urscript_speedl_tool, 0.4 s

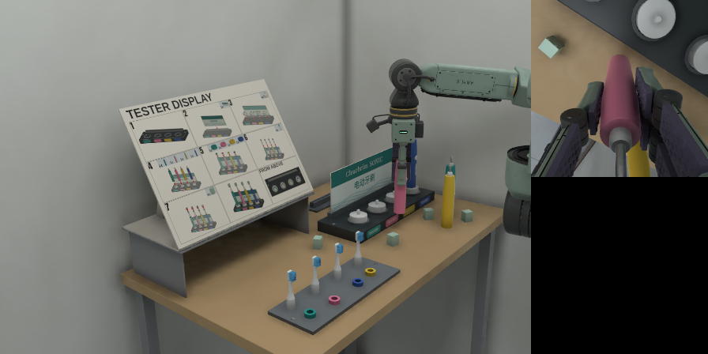R 312 453 1330, 0 100 0, 19 0 98, 26. Base. Camera 1442, -1 31 95, 100 4 0

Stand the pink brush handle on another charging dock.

speedl(in_tool([0.045, 0.032, -0.031, 0.00, 0.00, 0.69]), a=5)
rq_move(255)
set_base([0.000, 0.000, 0.000])
